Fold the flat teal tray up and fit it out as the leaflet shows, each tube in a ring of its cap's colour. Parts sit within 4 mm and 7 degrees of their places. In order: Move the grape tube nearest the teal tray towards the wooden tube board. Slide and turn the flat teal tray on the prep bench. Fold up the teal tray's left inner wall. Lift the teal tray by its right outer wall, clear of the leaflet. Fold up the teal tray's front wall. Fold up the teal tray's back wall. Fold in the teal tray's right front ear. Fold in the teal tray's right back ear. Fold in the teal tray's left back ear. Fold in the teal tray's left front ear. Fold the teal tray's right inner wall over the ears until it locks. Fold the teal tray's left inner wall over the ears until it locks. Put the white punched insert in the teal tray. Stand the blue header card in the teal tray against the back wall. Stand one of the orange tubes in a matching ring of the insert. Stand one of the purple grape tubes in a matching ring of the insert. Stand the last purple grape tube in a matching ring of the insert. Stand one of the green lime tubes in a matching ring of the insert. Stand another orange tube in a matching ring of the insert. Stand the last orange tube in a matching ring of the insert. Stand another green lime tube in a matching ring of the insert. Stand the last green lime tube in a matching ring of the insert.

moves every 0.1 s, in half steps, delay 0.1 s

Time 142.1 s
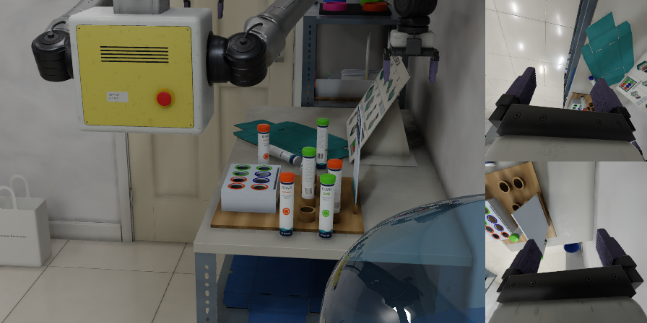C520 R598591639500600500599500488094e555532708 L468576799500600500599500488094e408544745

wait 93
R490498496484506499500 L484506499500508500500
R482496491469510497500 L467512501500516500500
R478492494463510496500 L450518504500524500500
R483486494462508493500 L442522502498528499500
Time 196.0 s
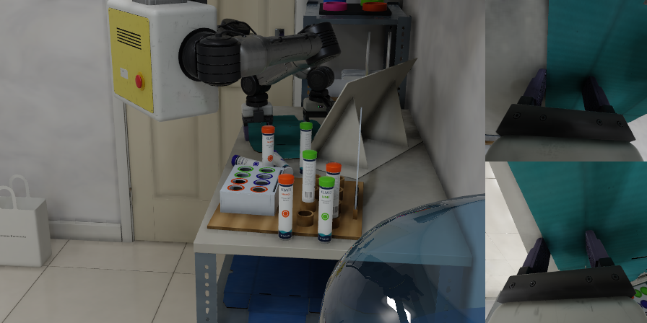C520 R511668766504600500599496514062e552582709 L560668782497600499401497486063e490593808

R515502483499480497500 L480504513500480504500
R519502481501480498500 L480504509500480504500
R519502477501478498500 L480504506497478505500
R520502475500478496500 L479504503497478505500e492496509
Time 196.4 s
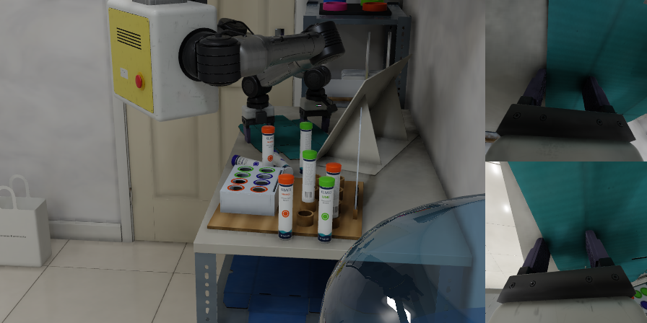C520 R512668762503600501595496530062e555581706 L558668785497600499404496471063e487593811

R522502476500480496500 L480504502500478504500
R521502478501480498500 L481504500500478504500
R523502479501480498507 L480504497498480503500
R523500479501480498500 L480504497498480503500
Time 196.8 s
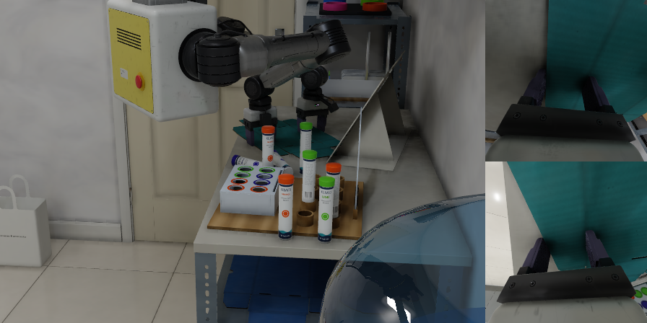C520 R514668756503600502590496544062e558579702 L555668786497600498410496456063e485592813

R523502481502482497500 L480504497498482503500
R522502483502484497500 L483502494498484503500
R521502485500484496500 L483504494498484503500
R520502487502486497500 L483504494498486503500
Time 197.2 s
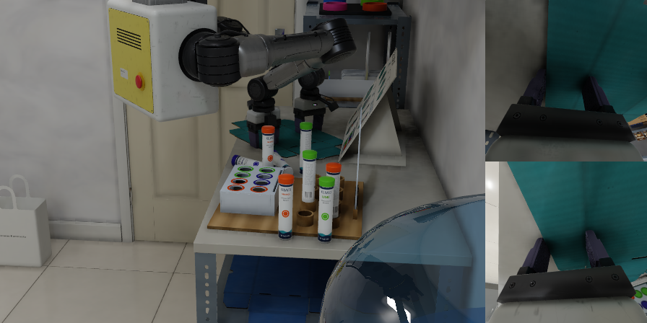C520 R517668751503600502583496556062e561578699 L553668787497600498417496444063e484592814

R518500490501488498500 L484504492498488503500
R519502493501490498500 L486504492498490503500
R515502498 L489504491
hold
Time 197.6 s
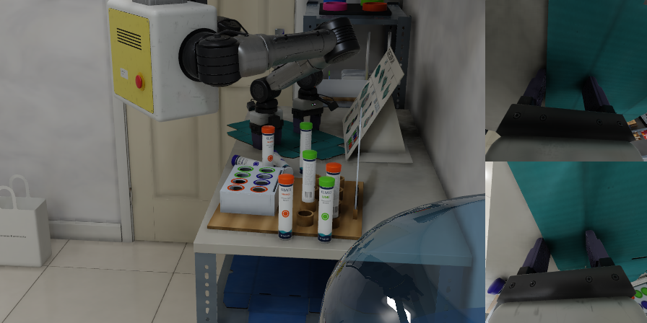C520 R518668749503600502578496562062e563577697 L552668787497600498422496438063e482592815

hold
R509502505502500497500
hold
L492504490496502502500
hold
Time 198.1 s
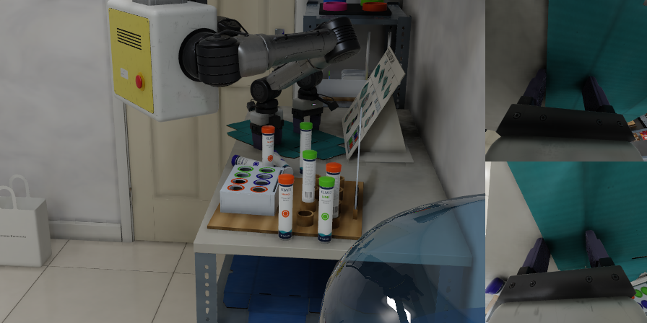C520 R518668749503600503578496562062e563577697 L552668787497600498422496438063e482592815

hold
hold
hold
hold
